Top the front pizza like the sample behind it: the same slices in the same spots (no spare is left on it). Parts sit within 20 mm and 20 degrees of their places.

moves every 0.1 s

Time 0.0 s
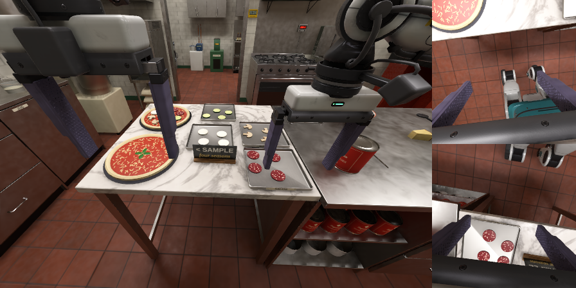C538 R542566314500600500400500501128e606511277 L460544300500600500600500499128e393489268 E501539

hold
B500500506
B500500521
R499500500 L499500500 B500500538
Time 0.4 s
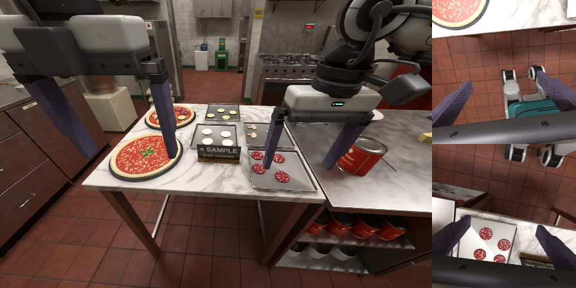C538 R542566314500600500400500501128e607511275 L460544300500600500600500499128e394489270 E501539

B500500551
B500500555
B500500549
R500500500 B500500535
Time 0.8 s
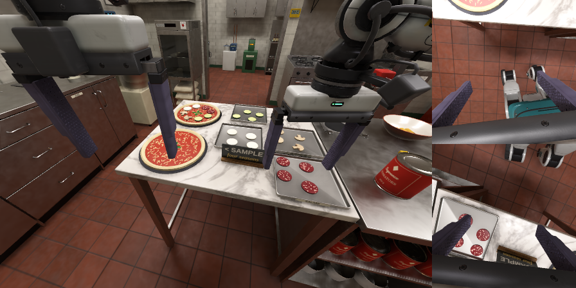C538 R542566314500600500400500501128e607511276 L460544300500600500600500499128e394489270 E501539

B500500517
R501500500 B503500510
R502500500 B509500519
R500500501 B517500535
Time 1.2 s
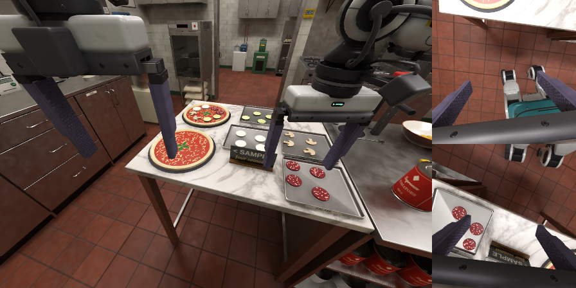C538 R542566314500600500400500501128e606511278 L460544300500600500600500499128e393489269 E501539

B524501549
R498501502 B529502560
B531502566
L499500500 B531502566
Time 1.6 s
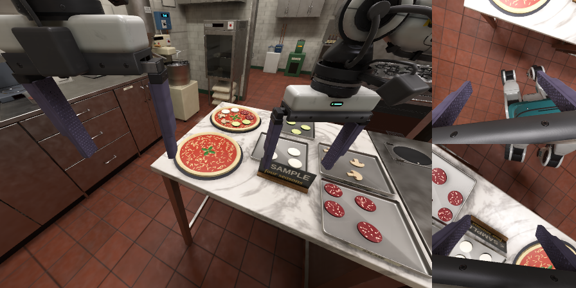C539 R541566314500600500400500501128e608511273 L460544300500600500600500499128e394489269 E501539

B529502562
B525501554
B519501543
B512501528
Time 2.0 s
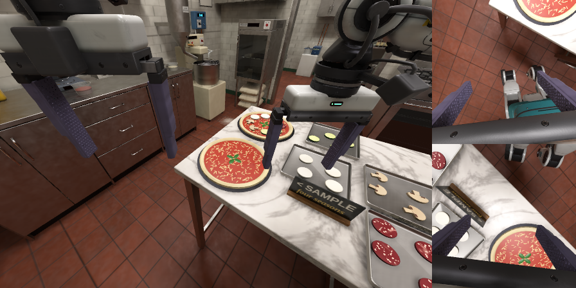C539 R541566314500600500400500501128e606511277 L460544300500600500600500499128e393489268 E501539

R501499498 B505500512
L501500499
hold
L501500500
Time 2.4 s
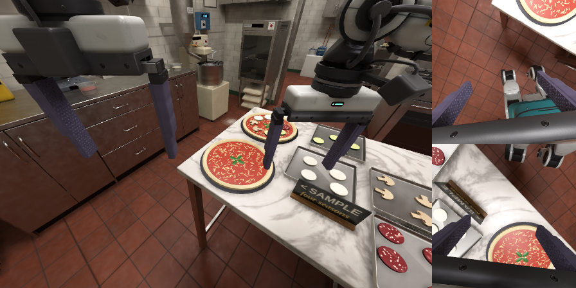C538 R542566314500600500400500501128e606511278 L460544300500600500600500499128e393489268 E501539

hold
hold
hold
E499500
E484500
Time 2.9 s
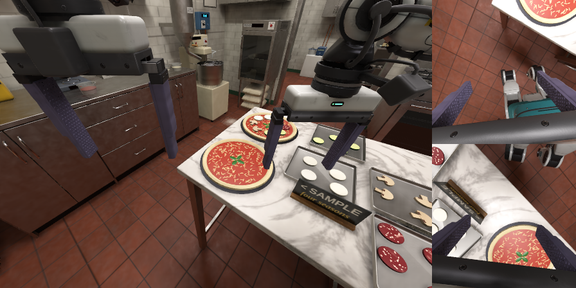C538 R542566314500600500400500501128e606511277 L460544300500600500600500499128e393489268 E501539

E455499
E421498
E396497
E388497
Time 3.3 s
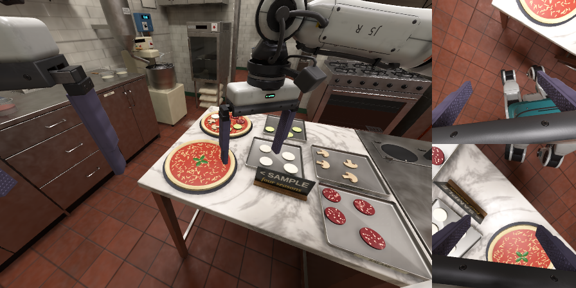C538 R511566324500600500406500467128e584511312 L439544284500600500594500533128e387489231 E481538

E399497
E427498
hold
hold
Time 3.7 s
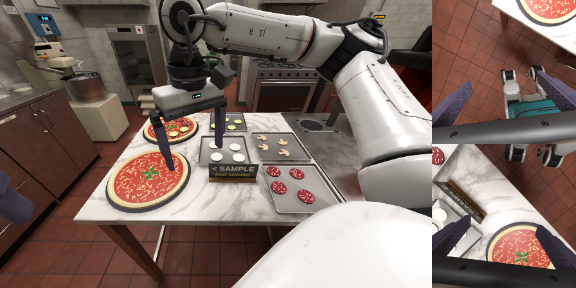C537 R482566325500600500420500440128e556511335 L426544264500600500580500560128e392490198 E463538

hold
hold
hold
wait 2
R500489500500500500460 L494506498
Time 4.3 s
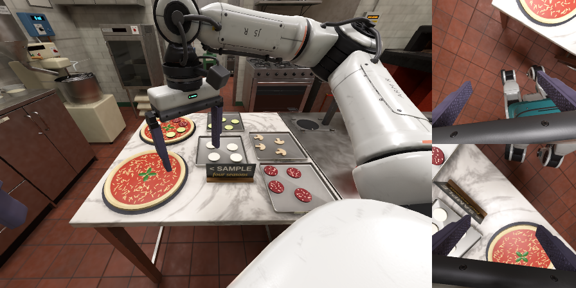C537 R481566324500600500421500439128e554511336 L425544263500600500579500561128e392490197 E463538

R500477500500500500460 L487513496
R501469500500501500460 L480521494
R504470500500504500500 L476526492
R513490502500510500500 L475527492
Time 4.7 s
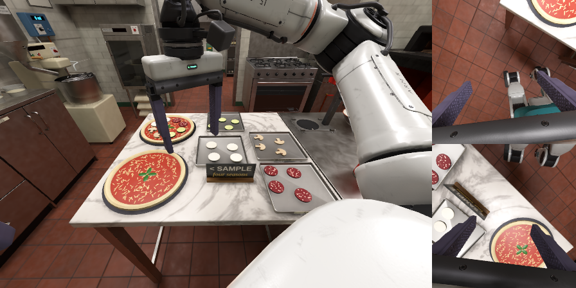C537 R483553325499600500418500443096e554507334 L416554260500600500579500561128e387496193 E463538

R521514503500516499460 L475526493
R524525504500519499471e527509499 L480521495
R524524504500519500500 L486514496e496507491
R524521503500519500500 L493507497
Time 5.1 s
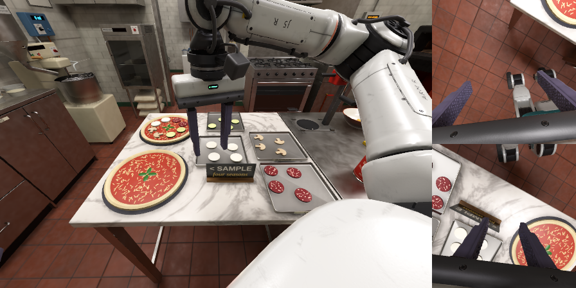C537 R493563326500600500405500468059e565511333 L408562258501600500579500561128e383502188 E463538

R525521503500519500500
R524520504500519500500
R524518504500519500500
R524517503499519499500
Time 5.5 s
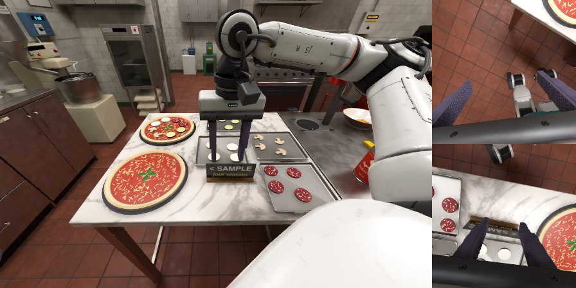C537 R504572328500600500400500498059e577517332 L408563258500600500579500561128e383502187 E463538

R524515503500519499500
R524514504500519500500
R524512504500519500500
R524511503500519499500
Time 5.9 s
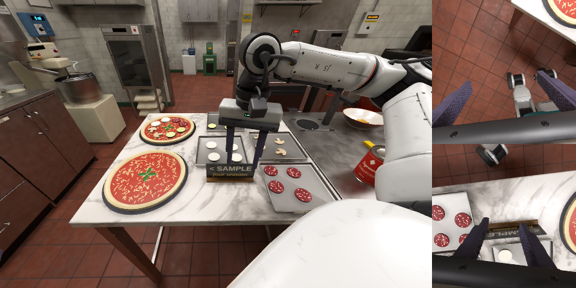C537 R515578329500600500404500527059e587524328 L408563258500600500579500561128e383502187 E463538

R523510503500518499500
R524509504500518500500
R524508504500519500500
R524506505500519500500
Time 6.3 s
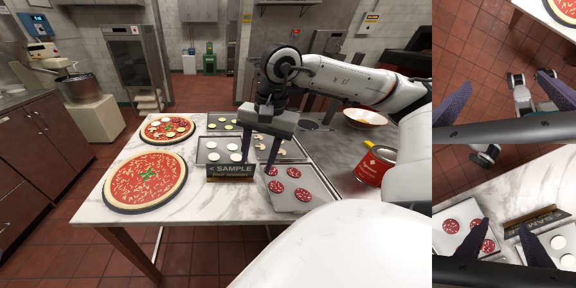C537 R525582331500600500416500554059e597531322 L408562258500600500579500561128e383502187 E463538

R523505506500519499500
R523503505500519499500
R524502505500519500500
R524502504500519500500
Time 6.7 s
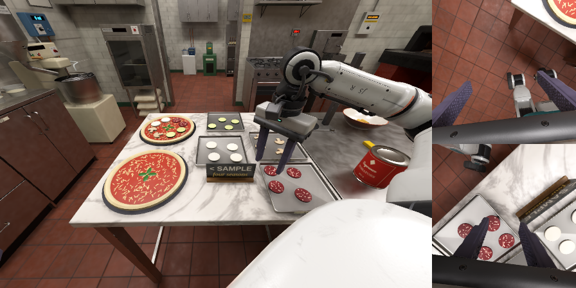C537 R536583334499600500436500576059e605538316 L408563258500600500579500561128e383502187 E463538

R524503503500519499500
R524510502500519499500
R523519501500517500500e514520478
R516533500500512500500e513519479
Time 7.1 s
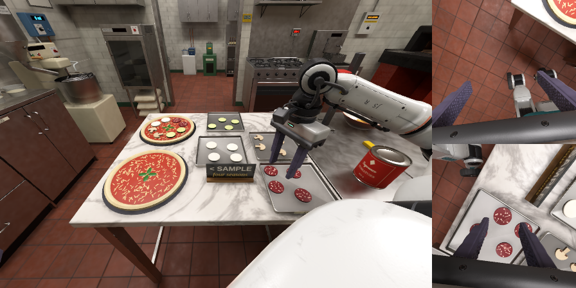C537 R546590335499600500458500591059e611545307 L408563258500600500579500561128e383502187 E463538

R508542500500506500500e509513483
R503537500500502499500e505507490
R500526500
R500513500
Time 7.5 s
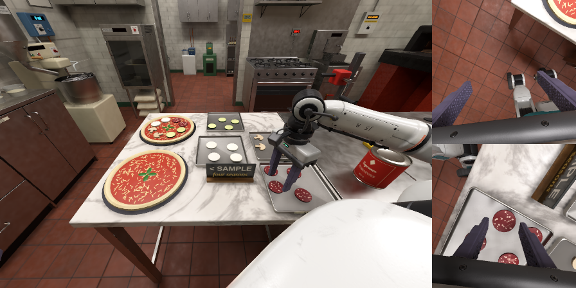C537 R547604334500600499462501592059e614549302 L408563258500600500579500561128e383502187 E463538

hold
hold
hold
R499501500
R500503501
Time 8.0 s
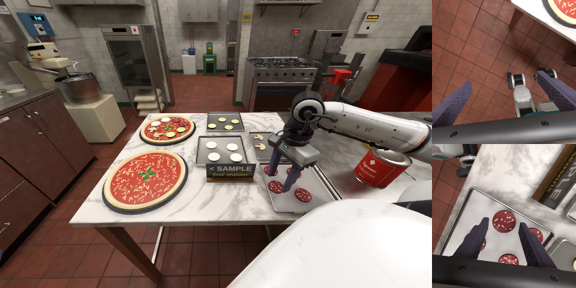C537 R547605334500600500461500592059e614549302 L408563258500600500579500561128e383502187 E463538

R500505501
R500505500
R500504500
R500504500
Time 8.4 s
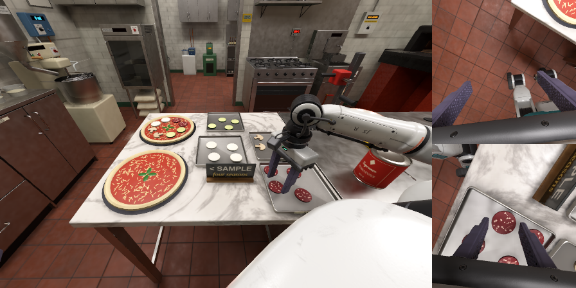C537 R547607335500600500461500592059e614549302 L408563258500600500579500561128e383502187 E463538

R500504500
R500505500
R500505500
R500504500
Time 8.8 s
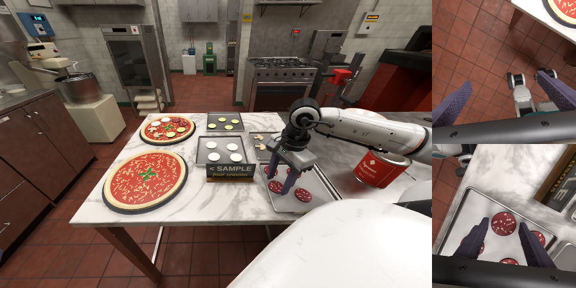C537 R547609335500600500461500592059e614549301 L408563258500600500579500561128e383502187 E463538

R500504500
R500504500
R500505500
R500505500
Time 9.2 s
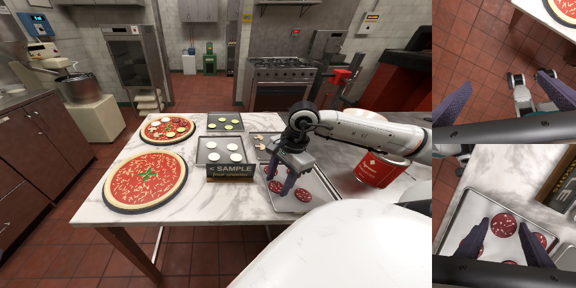C537 R547611335500600500461500592059e614549301 L408563258500600500579500561128e383502187 E463538

R500504500
R500504500
R500505500
R500500500
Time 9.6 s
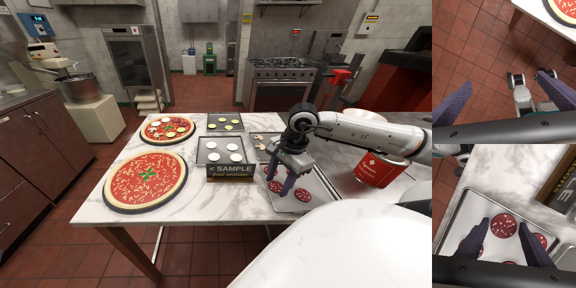C537 R547611335500600500461500592059e614549301 L408563258500600500579500561128e383502188 E463538

hold
hold
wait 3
R500500499500500500497
hold
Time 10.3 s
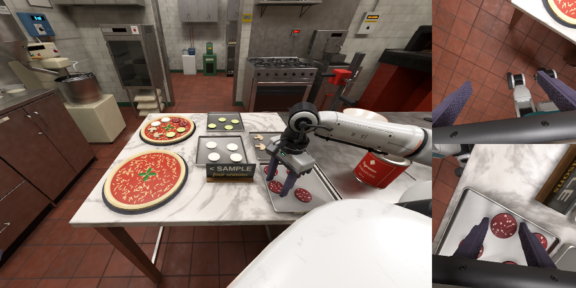C537 R547611335500600500462500592059e614549301 L408563258500600500579500561128e383502187 E463538

R500499500
hold
R500500500500500500497
hold
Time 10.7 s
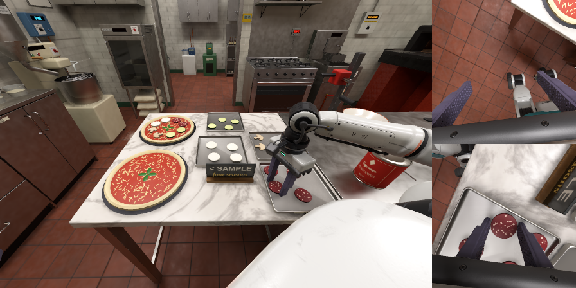C537 R547611334500600500461500592053e614549301 L408563258500600500579500561128e383502187 E463538

R500500500500500500497
hold
hold
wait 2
R500500500500500501497
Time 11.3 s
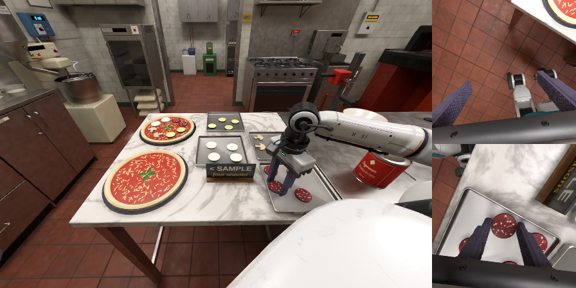C537 R547611334500600500462500592051e614549301 L408563258500600500579500561128e383502187 E463538

R500500500500500501496
R500500500500500500509
R500500500500500500497
hold
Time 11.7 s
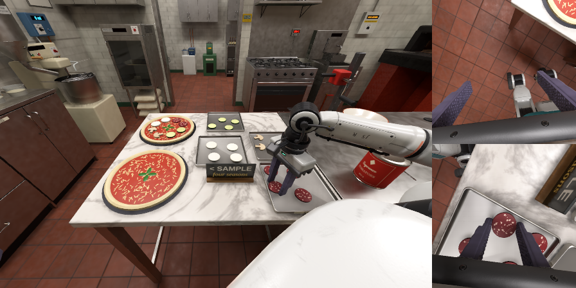C537 R547611334499600500461500592048e615549300 L408563258500600500579500561128e383502187 E463538

hold
R500500500500500500496
R500500500500500499509
R500500500500500499497
R500500500500500500500
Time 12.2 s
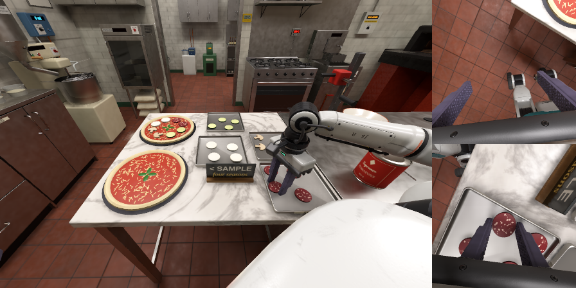C537 R547611334500600500461500592045e614549301 L408563258500600500579500561128e383502187 E463538

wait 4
R500500500500500500496
R500500500500500500509
R500500500500500500497
R500500500500500500496
R500500500500500500509
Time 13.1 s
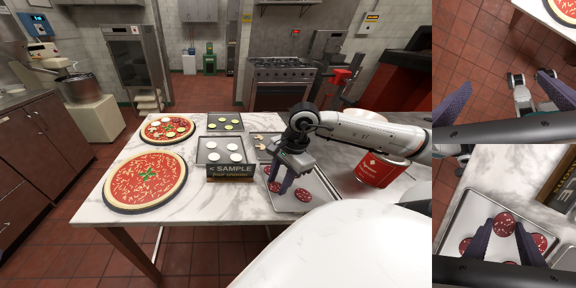C537 R547611334500600500461500592044e614549301 L408563258500600500579500561128e383502187 E463538

hold
R500500500500500500509
R500500500500500500497
R500500500500500500509
R500500500500500500509
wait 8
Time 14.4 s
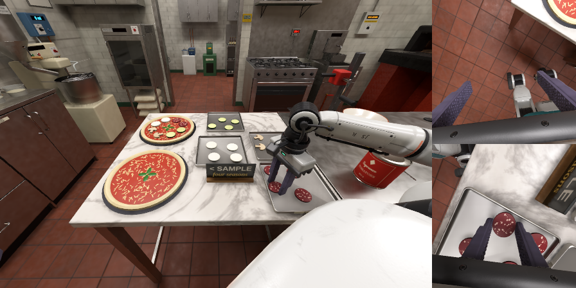C537 R547611334500600500461500592044e614549301 L408563258500600500579500561128e383502187 E463538

R500490500
R500479500
R500467500
R499458501
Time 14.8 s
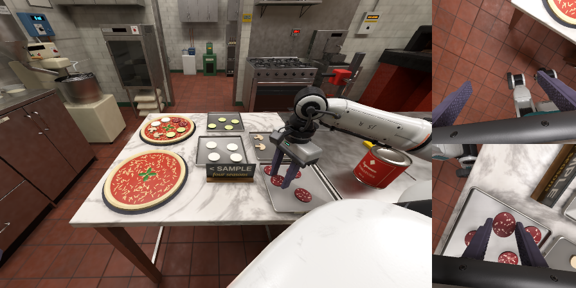C537 R547600335499600500462499592044e614548302 L408563258500600500579500561128e383502187 E463538

R492455502
R482458503
R467471507
R455486510
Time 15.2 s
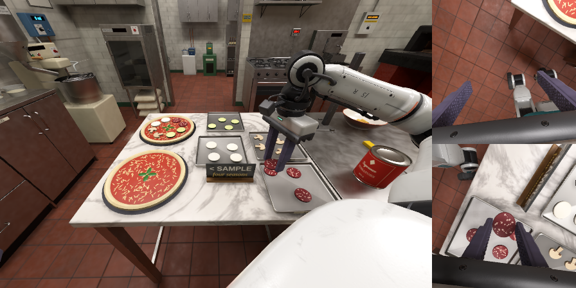C537 R536584337500600500461500592044e607540313 L408563258500600500579500561128e383502188 E463538

R450495511
R449499511e462472531
R449501511e459472527
R448500511
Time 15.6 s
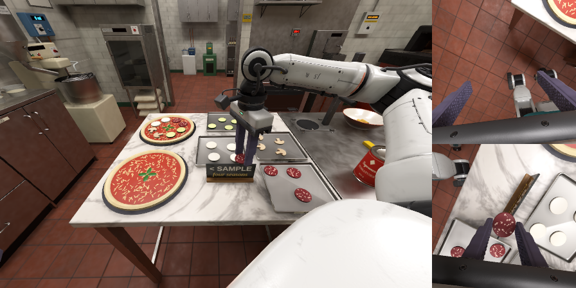C537 R514584342501600500461501592044e589527328 L408563258500600500579500561128e383502187 E463538

R448501511
R449501512
R449500512
R448500512501500501500
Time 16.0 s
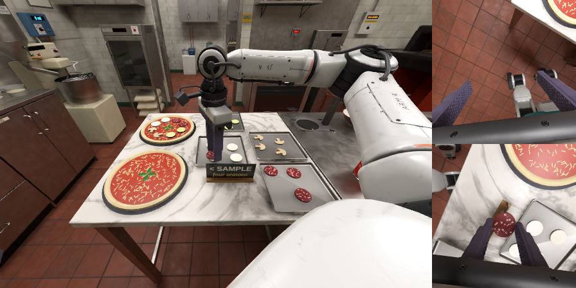C537 R491583346501600499462501592044e568520336 L408563258500600500579500561128e383502187 E463538

R448500512e451489507
R449501512
R449500513
R449501513
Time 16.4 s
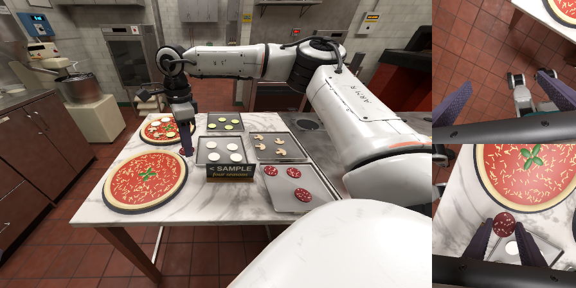C537 R468583351501600499462501592044e544517338 L408562258500600500579500561128e383502187 E463538

R449505512
R453511511
R469525509
R485536506
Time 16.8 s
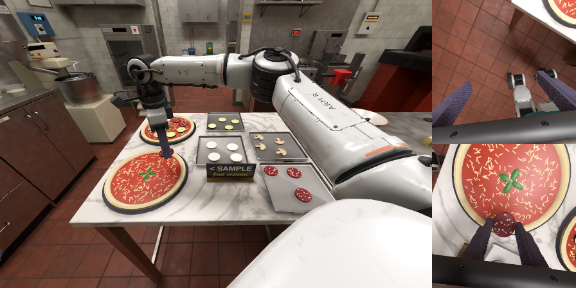C537 R451591354501600500462501592044e524521336 L408563258500600500579500561128e384502188 E463538

R496534504
R500524502
R500512501
R500504500
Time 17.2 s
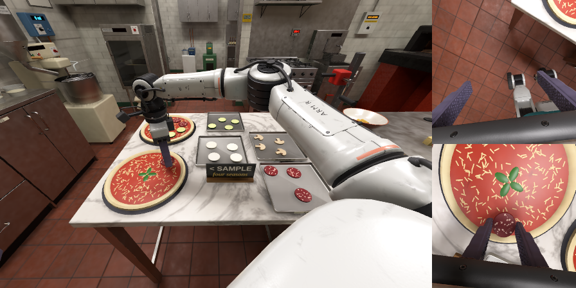C537 R450600355500600500462500592044e523526337 L408563258500600500579500561128e383502187 E463538

hold
hold
R501508501
R502515501
R502517500
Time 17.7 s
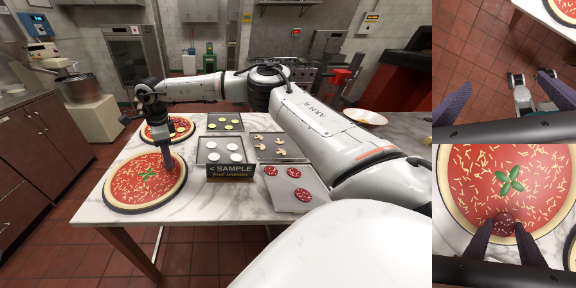C537 R451603355500600500461500592044e523528337 L408563258500600500579500561128e383502187 E463538

R501515500
R500511500
R500507500500500500515
R500504500
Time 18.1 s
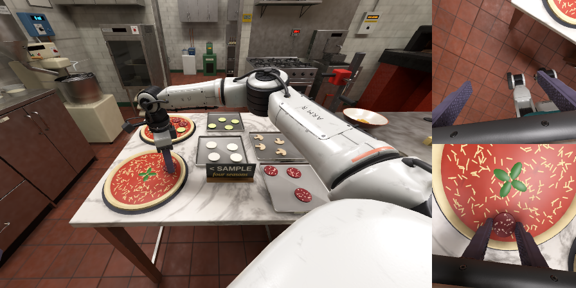C537 R451608355500600500462500592044e523530338 L408563258500600500579500561128e383502187 E463538

hold
hold
hold
hold
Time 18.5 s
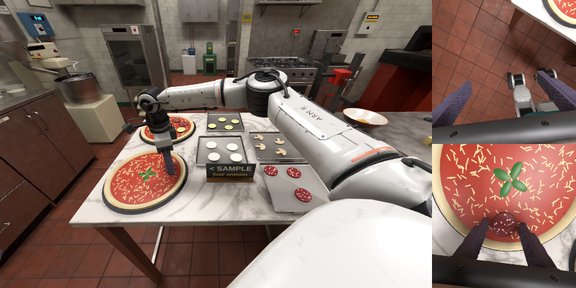C537 R451609355500600500462500592059e523531338 L408563258500600500579500561128e383502187 E463538

hold
hold
R500489500
R501478500
R508467500500499500500e511480499
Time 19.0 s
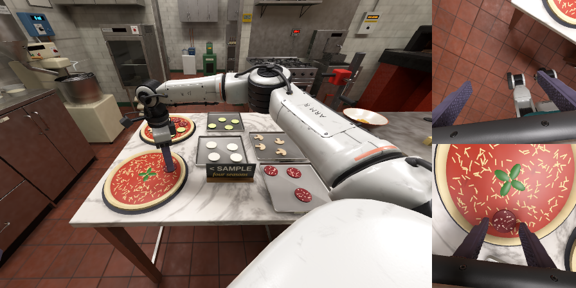C537 R451602355500600500461500592059e524528337 L408563258500600500579500561128e383502187 E463538

R519462499500498500500
R532465499500496500500
R543472498500494500500
R549481498499494500500
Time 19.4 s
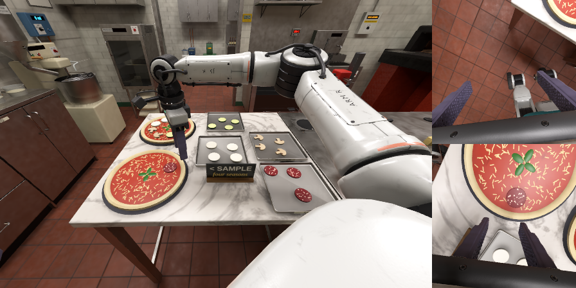C537 R467588354499600501455499589059e538520339 L408563258500600500579500561128e383502187 E463538

R552488498499494499500
R553493498500493499500
R553495498500493499500
R554498497499493499500
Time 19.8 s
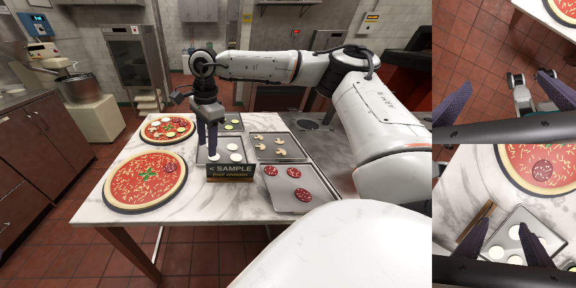C537 R490585354499600501446499584059e561520338 L408563258500600500579500561128e383502187 E463538

R554500497499493499500
R554501498499493499500e548509484
R554500498500493499500
R554500498500494499500
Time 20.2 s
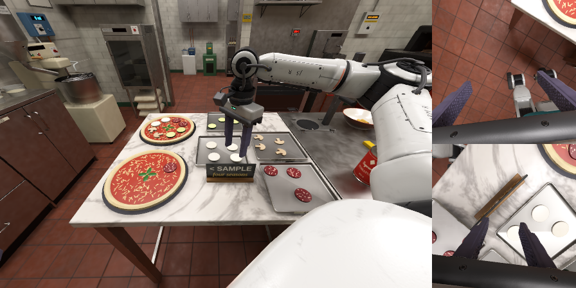C537 R514585353499600501437499578059e584526331 L408563258500600500579500561128e383502187 E463538

R554500498499494499500
R554501498499493499500
R553501498500493499500
R554502498500493499500
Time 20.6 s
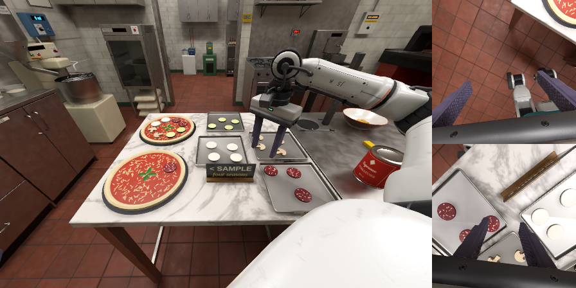C537 R538585352499600501429499571059e601536319 L408563258500600500579500561128e383502187 E463538

R554504498500493499500
R553509499500494499500
R551514499499494499500
R544522498499494499500
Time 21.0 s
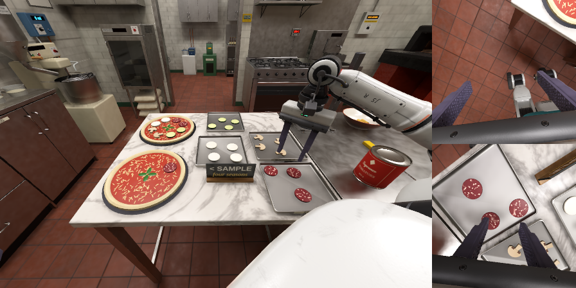C537 R559589351499600500423499564059e613546304 L408563258500600500579500561128e383502187 E463538

R535528498500496499500
R521527499500498499500e509502481
R509522500
R503512501
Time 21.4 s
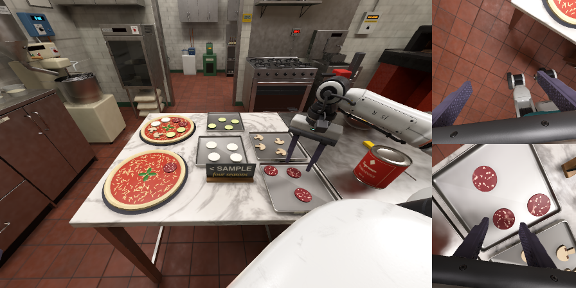C537 R569600351500600500421500561059e617549295 L408562258500600500579500561128e383502187 E463538

R500503500501500500500
R500500500
hold
R499502500
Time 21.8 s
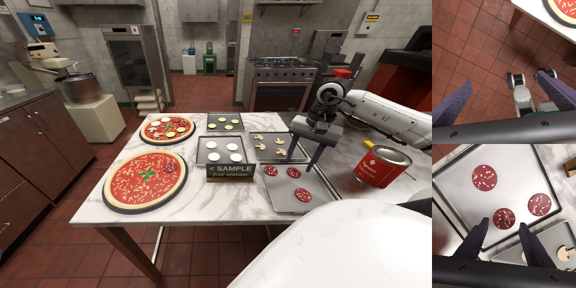C537 R569601351500600500421499561059e617549294 L408562258500600500579500561128e383502187 E463538

R499509500
R500517500
R501519500
R500517499500500500497
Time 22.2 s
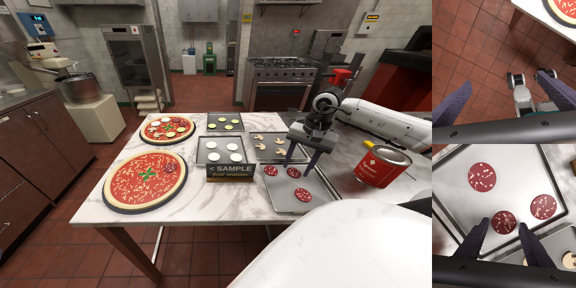C537 R569608351500600500421500561059e618549294 L408562258500600500579500561128e383502187 E463538

R500512499
R500508500500500500496
hold
R500501501500500500497
